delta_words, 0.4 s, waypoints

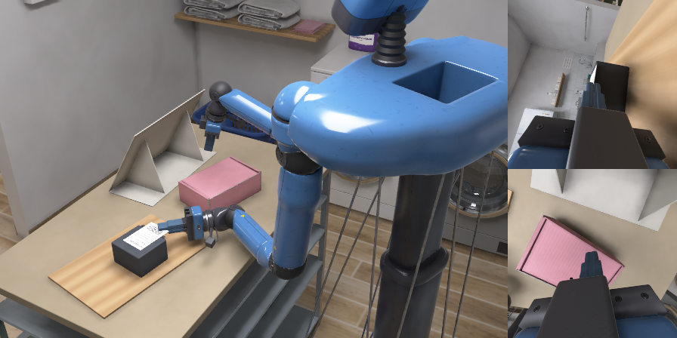R -162 1001 1784, -22 97 13, 3 -12 99, 0. L -284 1085 1435, -97 0 -25, 0 100 0, 0. Base. Camera 1169, 0 52 85, 100 1 0

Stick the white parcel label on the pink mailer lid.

R right 1 tipaway 3 tipleft 4 L right 2 up 33 near 1 cw 3 close 1 B500500500
